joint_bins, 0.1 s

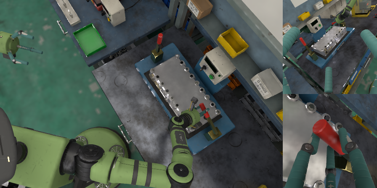R joints 39 91 -82 101 2 -47 -132, 421 -635 202, 57 -61 -55, 11 -62 78, 35. L joints 36 46 -9 109 -48 75 -38, 417 125 528, -4 -100 -7, -99 3 14, 102. Torso joints 873. Camera 134 -382 1279, 27 7 -96, 23 -97 -1

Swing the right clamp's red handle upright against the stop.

129 133 128 130 126 128 143 81 128 128 128 128 128 128 128 255 128
